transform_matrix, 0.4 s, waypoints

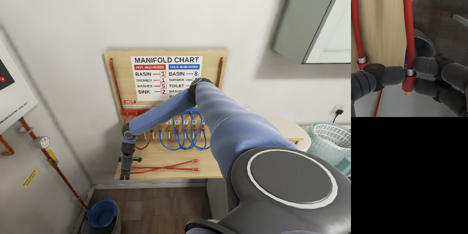R 761 -314 57, 13 19 -97, -73 68 3, 9, tips 0 -17 158, 15 13 160, -15 16 160. Base. Head -48 37. Camera 116 -73 977, 53 -59 -60, -74 -67 0
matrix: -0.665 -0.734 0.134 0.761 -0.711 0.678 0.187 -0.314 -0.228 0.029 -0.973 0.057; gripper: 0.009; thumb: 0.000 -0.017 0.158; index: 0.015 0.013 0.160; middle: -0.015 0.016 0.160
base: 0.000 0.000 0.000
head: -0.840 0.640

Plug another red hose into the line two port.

matrix: -0.847 -0.505 0.165 0.746 -0.486 0.863 0.139 -0.316 -0.213 0.037 -0.976 0.085; gripper: 0.000; thumb: 0.000 -0.003 0.150; index: 0.015 0.002 0.154; middle: -0.015 0.003 0.154
